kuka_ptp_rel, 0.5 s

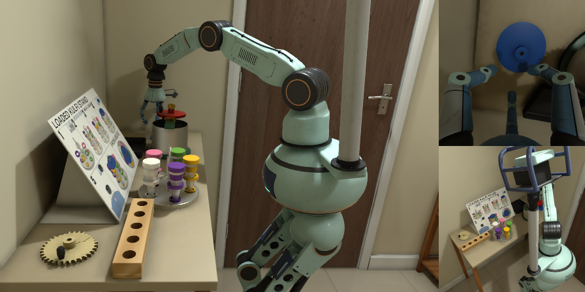R joints 43 58 55 6 62 -124, 476 -451 875, 1 1 -100, 19 98 1, 60, tips 0 -38 147, 33 19 146, -33 19 146. Torso joints 278. Base. Camera 349 1044 1292, -10 -94 -33, -99 9 7

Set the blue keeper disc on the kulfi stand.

PTP_REL {A1 1.23, A2 -0.38, A3 8.40, A4 0.75, A5 -7.81, A6 -2.44}
